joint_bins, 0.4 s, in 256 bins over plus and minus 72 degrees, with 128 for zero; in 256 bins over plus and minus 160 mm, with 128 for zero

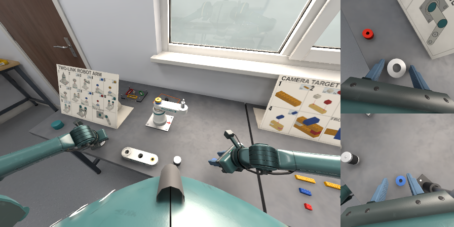R joints 61 71 -100 135 -146 49 44, 340 -199 47, 39 28 -88, 61 -79 2, 51. L joints 31 65 -59 112 -151 72 86, 442 367 16, 43 27 -86, 54 -84 1, 67. Torso joints 403. Base. Head 0 45. Camera 111 0 553, 71 0 -71, 0 -100 0

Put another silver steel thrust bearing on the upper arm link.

128 128 128 128 128 128 128 117 128 128 128 128 128 128 128 90 128 128 128 128 128 128
